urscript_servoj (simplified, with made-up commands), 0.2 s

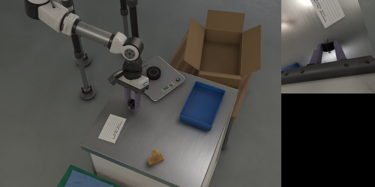R joints 47 95 -103 105 -107 74 -65, 797 14 771, 30 -11 -95, -77 -62 -17, 33. Torso joints 561. Camera 1574 -100 1885, -58 11 -80, 23 97 -4
servoj([0.8116, 1.6592, -1.7919, 1.8300, -1.8754, 1.2835, -1.1346])
rq_move(179)
set_torso([0.561])

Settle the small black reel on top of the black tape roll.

servoj([0.8145, 1.6982, -1.7363, 1.8944, -1.8211, 1.3393, -1.2154])
rq_move(190)
